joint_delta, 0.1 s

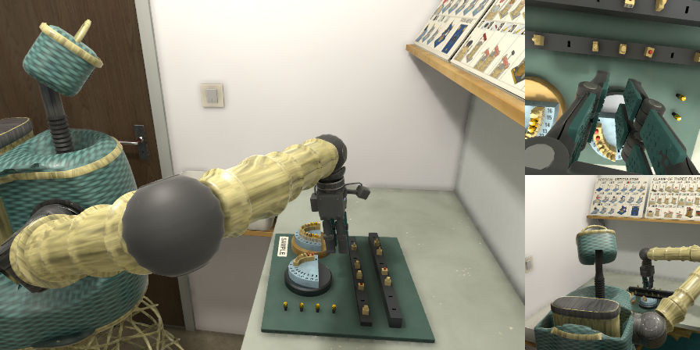R joints 124 37 65 109 -74 -78 82, 714 -105 116, 14 -5 -99, -29 -96 0, 19. Torso joints 493. Base. Camera 555 -885 646, -2 91 -40, 100 0 -4

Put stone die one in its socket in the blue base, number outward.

R524475464489472489696500 B500500500
